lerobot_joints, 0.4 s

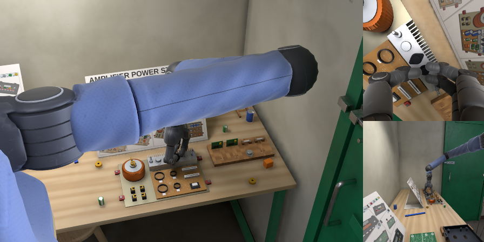R joints 71 83 -102 113 -60 -17 155, 509 -602 34, 5 -3 -100, 78 -63 6, 6, tips 0 -15 158, 15 13 160, -15 14 160. Torso joints 831. Base. Camera -591 -313 1180, 73 -21 -65, -27 -96 -1
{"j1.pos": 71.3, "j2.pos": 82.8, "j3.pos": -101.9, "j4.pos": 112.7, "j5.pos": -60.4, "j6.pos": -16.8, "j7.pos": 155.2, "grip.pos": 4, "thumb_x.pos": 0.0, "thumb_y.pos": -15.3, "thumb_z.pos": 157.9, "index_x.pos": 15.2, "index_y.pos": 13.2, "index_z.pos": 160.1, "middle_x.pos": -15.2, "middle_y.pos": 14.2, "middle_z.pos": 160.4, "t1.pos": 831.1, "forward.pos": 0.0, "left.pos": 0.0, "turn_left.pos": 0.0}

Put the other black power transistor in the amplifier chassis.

{"j1.pos": 71.3, "j2.pos": 82.4, "j3.pos": -101.8, "j4.pos": 112.5, "j5.pos": -61.1, "j6.pos": -16.9, "j7.pos": 156.5, "grip.pos": 4, "thumb_x.pos": 0.0, "thumb_y.pos": -16.2, "thumb_z.pos": 157.4, "index_x.pos": 15.2, "index_y.pos": 15.2, "index_z.pos": 159.1, "middle_x.pos": -15.2, "middle_y.pos": 15.2, "middle_z.pos": 158.9, "t1.pos": 831.1, "forward.pos": 0.0, "left.pos": 0.0, "turn_left.pos": 0.0}
